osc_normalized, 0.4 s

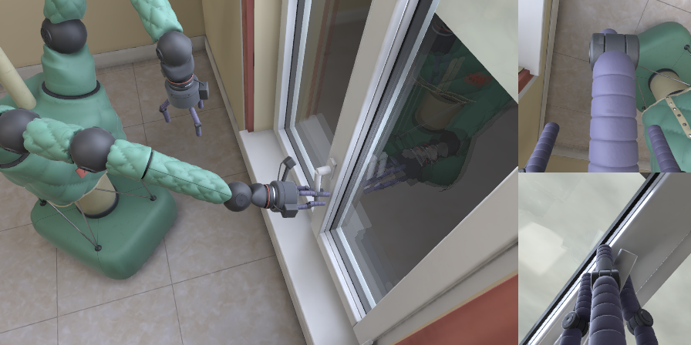R 880 158 732, 74 61 -30, -41 4 -91, 27. L 474 141 834, 0 0 -100, 0 -100 0, 102. Camera 967 -392 1644, -25 49 -83, 88 47 1

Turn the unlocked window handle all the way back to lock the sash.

[-0.068, 0.067, 0.014, 0.171, 0.176, 0.003, 1.00, 0.004, -0.005, 0.000, 0.000, 0.000, -0.001, -1.00]
